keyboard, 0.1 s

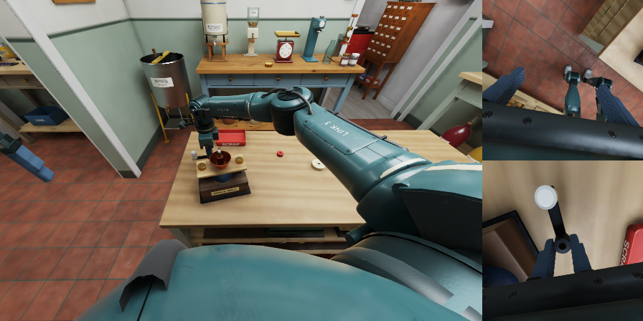R -130 459 489, 0 100 0, -13 0 99, 23. L -421 232 167, 0 100 0, 92 0 39, 110. Base. Head -23 46. Camera 532, 0 72 70, 100 0 0

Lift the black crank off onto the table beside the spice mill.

R> f14 q2 x10
